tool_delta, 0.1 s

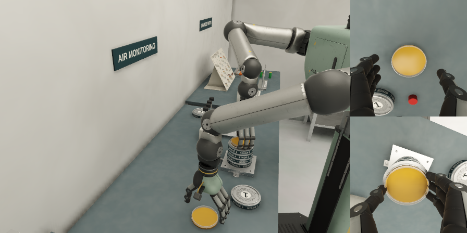R 284 548 904, 1 100 0, 2 0 -100, 84, tips 0 -55 145, 23 42 147, 0 47 147, -23 42 146. L 98 624 606, 0 100 0, -86 0 52, 117, tips 0 69 145, 23 -67 147, 0 -67 147, -23 -67 147. Base. Camera 681, 0 43 90, 100 1 0

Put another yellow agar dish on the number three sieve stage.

R500500501500500500503t500498500i500501500m500501500r500501500 L500500500500500500501t500500500i500499500m500499500r500500500
